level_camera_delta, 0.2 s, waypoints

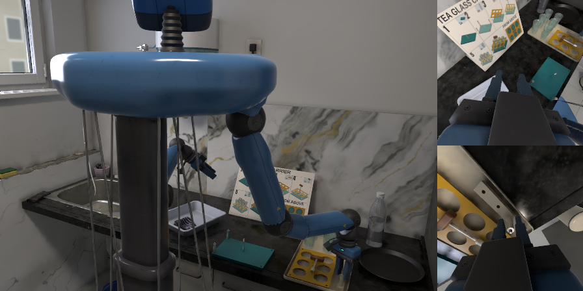R 487 762 1135, 0 100 0, 55 0 -83, 24. L -18 516 1556, 74 65 16, 9 13 -99, 35. Base. Camera 810, 0 23 97, 100 -2 0

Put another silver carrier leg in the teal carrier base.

R500504500500502499500 L501500500500500501500 B500499500
